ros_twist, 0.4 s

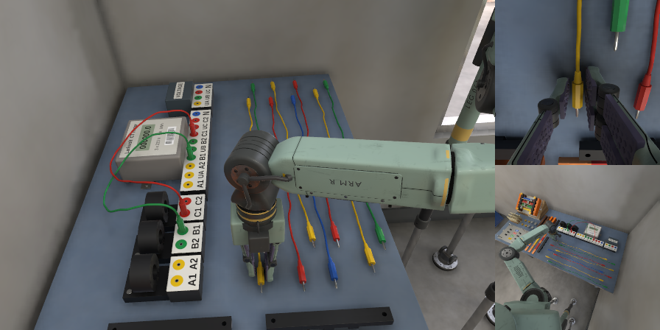R 781 20 20, 3 6 -100, -93 37 0, 18. Base. Camera 924 365 617, -26 -69 -68, -91 41 -6

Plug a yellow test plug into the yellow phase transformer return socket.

twist: {linear: {x: 0.000, y: 0.000, z: -0.001}, angular: {x: 0.00, y: 0.00, z: 0.00}}
gripper: {position: 0.000}
cmd_vel: {linear: {x: 0.000, y: 0.000}, angular: {z: 0.000}}
